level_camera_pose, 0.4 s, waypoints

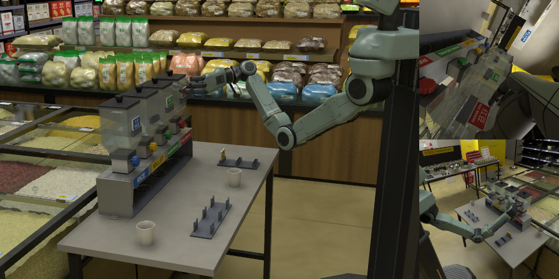R -98 464 2045, -95 17 27, -28 1 -96, 38, tips 19 17 149, 19 94 150, 8 54 77, -13 52 68. Base. Camera 1512, 0 32 95, 100 1 0
R476616761405517527472501404038t500500500i500500500m500500500r500500500 B500500500

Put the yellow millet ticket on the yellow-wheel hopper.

R476616761405517527472501404048t500494500i500507500m500499511r500497510
